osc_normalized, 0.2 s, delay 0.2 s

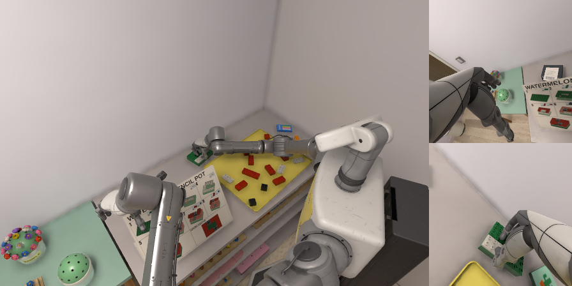R 713 -348 845, 0 0 -100, 98 -19 0, 9, tips 17 33 122, 18 70 123, 7 47 79, -11 43 71. L 607 296 1238, 0 0 -100, -100 0 0, 104, tips 9 10 133, 25 -112 135, 6 -113 135, -11 -113 131. Base. Camera 198 563 1913, 31 -67 -68, -91 -41 -1

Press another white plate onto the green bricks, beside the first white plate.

[0.000, -0.006, 0.090, 0.000, 0.000, 0.000, 0.49, 0.000, 0.000, 0.000, 0.000, 0.000, 0.000, 0.000, 0.000, 0.000, 0.000, 0.000, 0.000, 0.000, 0.000, 0.000, 0.000, 0.000, 0.000, -1.00, 0.000, 0.000, 0.000, 0.000, 0.000, 0.000, 0.000, 0.000, 0.000, 0.000, 0.000, 0.000, 0.000, 0.000, 0.000]
